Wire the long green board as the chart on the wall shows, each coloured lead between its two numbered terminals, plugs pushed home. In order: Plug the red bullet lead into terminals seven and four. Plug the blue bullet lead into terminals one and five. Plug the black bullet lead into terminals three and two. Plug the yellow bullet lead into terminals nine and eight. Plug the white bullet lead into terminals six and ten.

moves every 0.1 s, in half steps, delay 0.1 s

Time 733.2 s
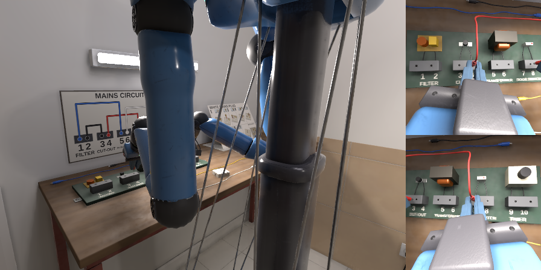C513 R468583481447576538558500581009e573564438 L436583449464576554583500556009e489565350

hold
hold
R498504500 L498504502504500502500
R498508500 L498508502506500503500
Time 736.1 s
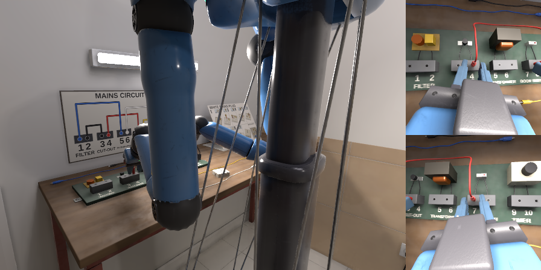C513 R468588481447576538558500581028e574564438 L435588450463574556583499556028e490564347

R523482485 L513482476498502500500
R532478484503496494500 L512476466492506501500
R532486498506488483500 L498486468482512504500
R524494515508482477500 L481496474475518507500
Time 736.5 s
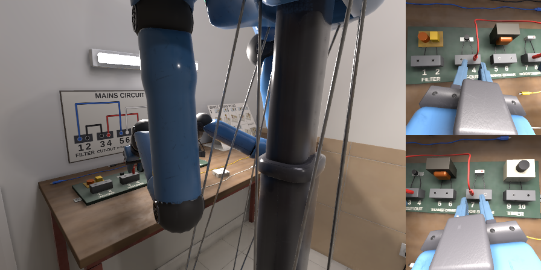C513 R474584479450578538555494584028e577563437 L437584444465577553586504551028e492564345

R517498524507480473500 L472500481472520505500
R511498527509480473500 L468500485470520505500
R505498530509480473500 L466500488471520507500
R503498530509480471500 L465498490471520507500
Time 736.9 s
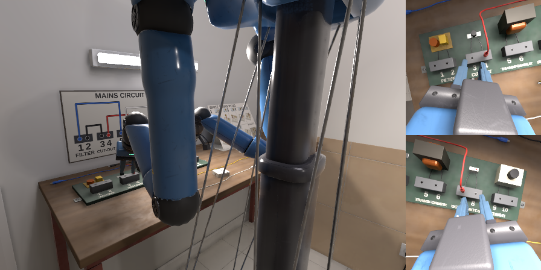C513 R477584484459584536540481589028e572564437 L431584440468585542591517537028e490565352

R497494530509480473500 L461496492471520507500
R491494531509480473500 L457496497471520507500
R486496534507482473500 L456496499470518505500
R482496536507482471500 L454496501470518505500
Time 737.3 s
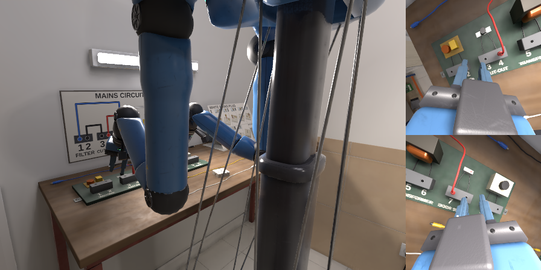C513 R476583491472589537520468593028e560566441 L422583439469591527595527517028e483566363

R478496537509480471500 L450496504471520507500
R476496537507480473500 L448494506473520507500
R474496537507482473500 L449494508473518507500
R472496537509482471500 L447496508471518507500
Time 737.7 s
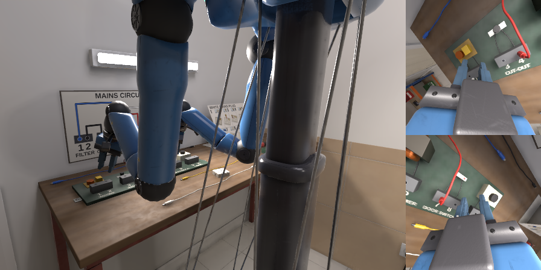C513 R470582501487591539496460592028e542565449 L409582440467594509594534493028e472564378

R470498538507480471500 L445496510471520507500
R470498540507482473500 L445496512473520507500
R468498540507482473500 L445498512473520507500
R468500538507482471500 L445500510471520507500
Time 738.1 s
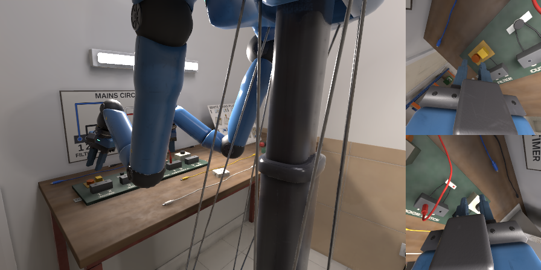C513 R463582510502590543474459587028e529562455 L397582442463593494589534471028e464560388

R470500538507482471500 L445500510471518507500
R472502537505482471500 L445500510473518507500
R472504537505482469500 L445502510472520505500
R474506535505482469500 L447504510470520505500
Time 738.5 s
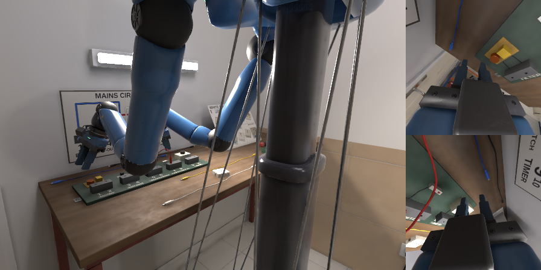C513 R456583518516586548453464580028e517556460 L384583444457588479582529451028e457555396

R475506533505482471500 L449506510473520507500
R479508532505482471500 L451510510473520507500
R483510532505484469500 L450510506473518507500
R487512532505484469500 L454512505473518507500
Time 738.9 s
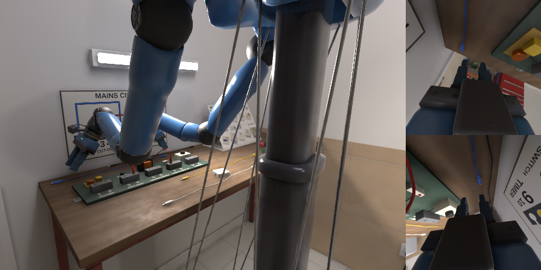C513 R451585526529579554435475572028e507550463 L373585446449580467573519434028e451550403

R491514529503484470500 L456516503473520507500
R495516527501484470500 L458516503474520505500
R501518524501486470500 L462518500474518505500
R502516520501486474500 L468518498477516507500
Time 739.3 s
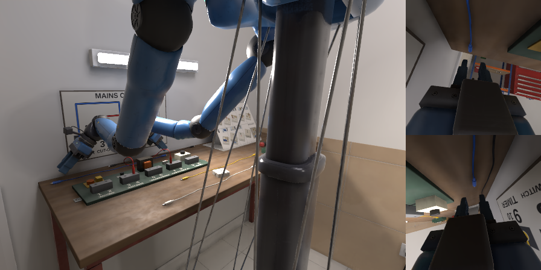C513 R450589532541570559423492563028e500545466 L363589446441570459562506422028e447545408

R502512514502490480500 L476514499482512504500
R501506510500494486500 L486508500490508503500
R500502504
hold
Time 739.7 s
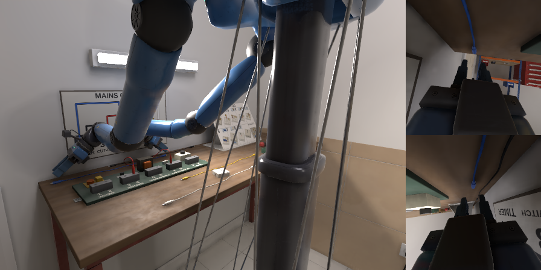C513 R450591534545564562419500559028e497542468 L359591446437565457556500417028e446544409

L500498500500500500500
hold
hold
R496514504502498500500 L498514502
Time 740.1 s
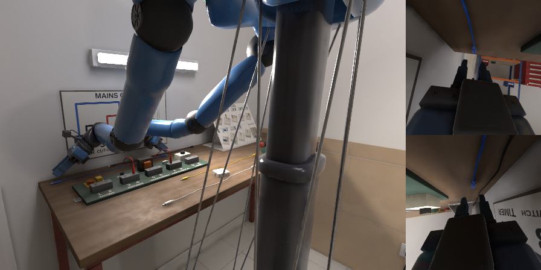C513 R450591534545565562419500559028e497542467 L359591446437565457556500417028e446543409

R493528507 L494526505
R495530507 L496528504
R496526504 L498524502
R498520500 L500520502
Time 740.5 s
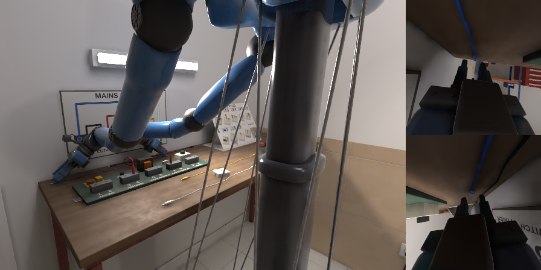C513 R449596536545564563419500558028e495539468 L358596447437564457556500417028e445541411

R502516498 L500518500
R502510498 L502510500
hold
R500504500 L500502500
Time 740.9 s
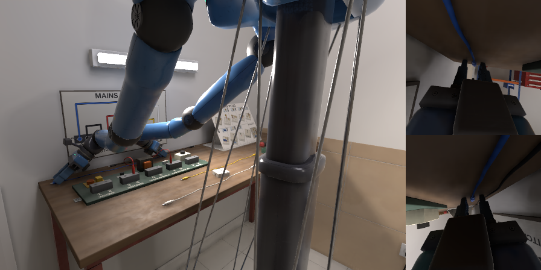C513 R449599536545564563419499558028e493538469 L359599447437564457556500417028e444540412

hold
hold
R500504500498500500472 L500502500500500500472
hold
hold
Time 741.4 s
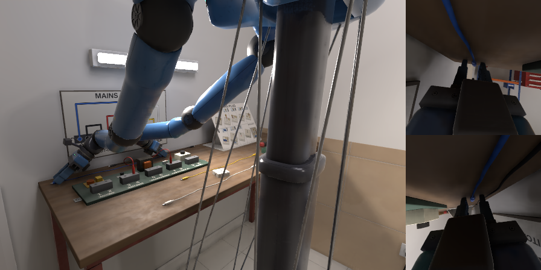C513 R449599536545564563419500558028e493537469 L359599447437564457557500418022e444540412

hold
hold
hold
R500500500 L500498502
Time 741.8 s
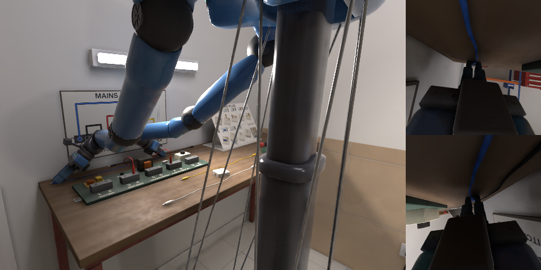C513 R449599535545564562419500558009e493537469 L359599447437564457556500417009e444540412

R498478496500500504500 L504478502502498500500
R493456491501502508500 L510454501506496499500
R492454481502508518500 L521454494516488498500
R489462473501514528500 L530462485524480497500
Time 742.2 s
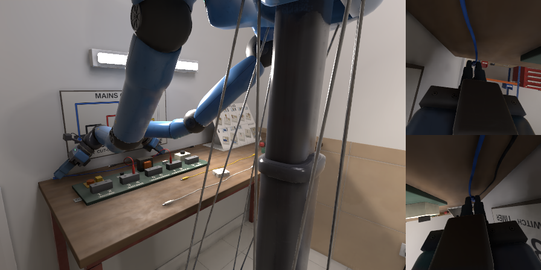C513 R448593534542566562420496559009e496541468 L360593448438567458558503419009e445543410

R489468469498516532500 L532468482528478497500
R487470469498516532500 L530472485528478497500
R489474469498518532500 L530474485528476497500
R490476467496518533500 L530476485530476497500
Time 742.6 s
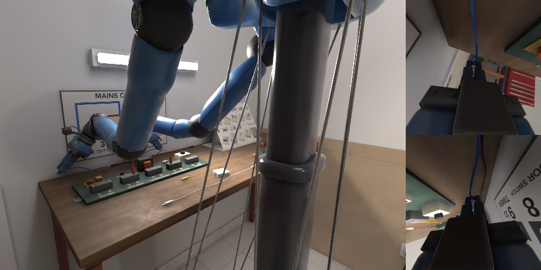C513 R445585526530578556433476570009e501546464 L368585444447577465573520434009e450549403

R492476463496516533500 L530476485530478497500
R493476458496516533500 L532478484528478497500
R495478458496518533500 L532480484528476495500
R495480458495518531500 L530482485530476495500
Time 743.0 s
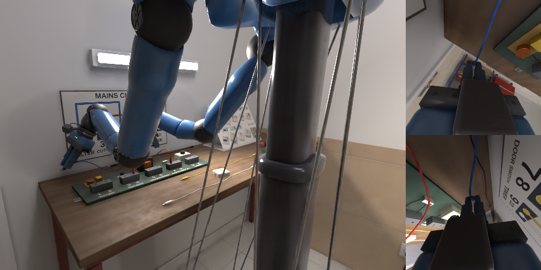C513 R443580517516585550451463579009e506551461 L375580440454586475583531454009e452553397

R495484458493518531500 L529484487530478497500
R497484456493518531500 L529484487530478497500
R499484454493518531500 L531486487530478497500
R501486454493518529500 L531488487530478497500
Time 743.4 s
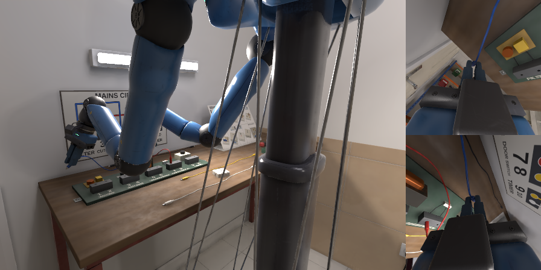C513 R442576507501590544472458586009e512554458 L382577437460591489590537477009e456557391

R503488453493518529500 L531488487530478497500
R503490451493518529500 L531490487530478495500
R503492451493520529500 L531494487528476495500
R503494451491520529500 L529494487528476497500
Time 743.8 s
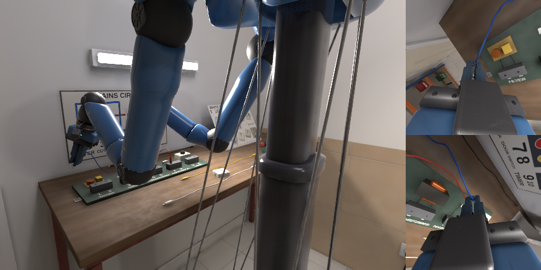C513 R443574497487590541495458591009e519558454 L389575434463593503593537502009e460560385

R505496451491518529500 L529496487530478497500
R505496453493518529500 L529498487530478497500
R507498451491520527500 L529498487530478497500
R507502451491520527500 L529500487530478497500
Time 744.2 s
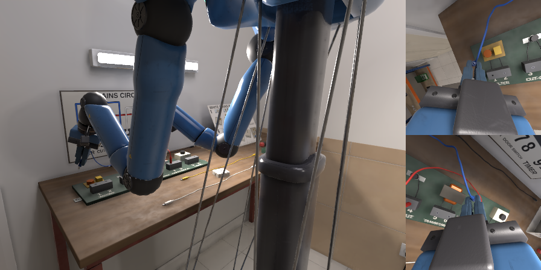C513 R444573486473588538517466592009e528562449 L395574432463591518591532526009e467564376

R507504453491518527500 L527502487530478497500
R509504453491520527500 L529504489530478497500
R509506453491520527500 L529506489530478497500
R509510455491520527500 L529508487530478497500
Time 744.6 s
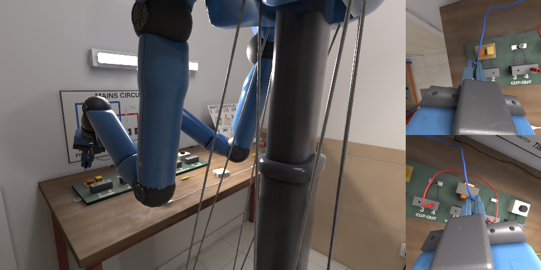C513 R446574475460584537537478590009e539565445 L402575429461586532585521548009e478566367

R509512457489520525500 L526508485530478497500
R509514457489520525500 L526510485530478497500
R510516461491518523500 L525514487528480497500
R508520467492516519500 L521518490524482497500
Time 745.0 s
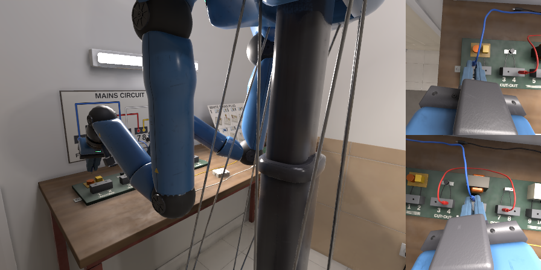C513 R448577467451579537552492585009e547566444 L407577426457580543577507563009e487566359

R506530479493510513500 L515526492516488498500
R503534490497506506500 L508534497508494499500
R500522496 L502524500
hold
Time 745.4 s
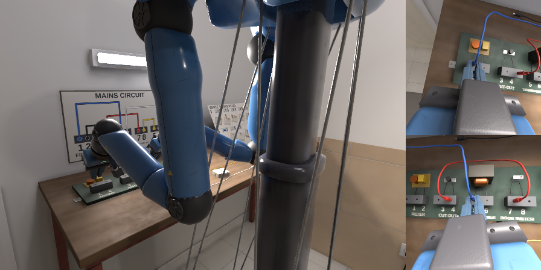C513 R449584462448576538559500581009e555566444 L410583425455576547572500570009e497564352

R500500500
hold
hold
hold
